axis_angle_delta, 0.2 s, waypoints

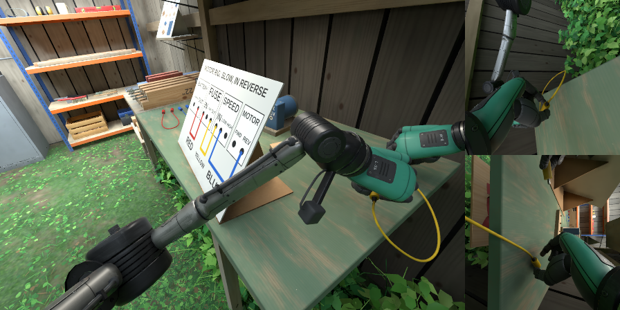R 752 -222 23, 62 1 -79, -3 100 0, 16, tips 15 25 124, 15 69 125, 6 43 74, -10 40 66, -22 39 60. L 584 -130 55, 61 -17 -77, 27 96 0, 4, tips 15 -33 124, 16 -59 126, 7 -44 65, -10 -43 58, -22 -41 52. Base. Head 17 15. Camera 231 27 359, 79 28 -54, 28 -96 -9

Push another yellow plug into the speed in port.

right position: 0.0 0.0 -1.1; rotation: -0.38 0.92 -0.11 0.2; gripper: 1.6; thumb: 0.0 0.0 0.0; index: 0.0 0.0 -0.1; middle: 0.0 0.0 0.0; ring: 0.0 0.0 0.0; little: 0.0 0.0 0.0
left position: 0.0 0.0 0.0; rotation: -0.27 -0.17 0.95 0.4; gripper: 0.0; thumb: 0.0 -0.7 -0.2; index: 0.1 0.7 -0.3; middle: 0.0 0.0 0.0; ring: 0.0 0.0 0.0; little: 0.1 0.1 0.0
base: 0.0 0.0 0.0
head: -0.9 0.6
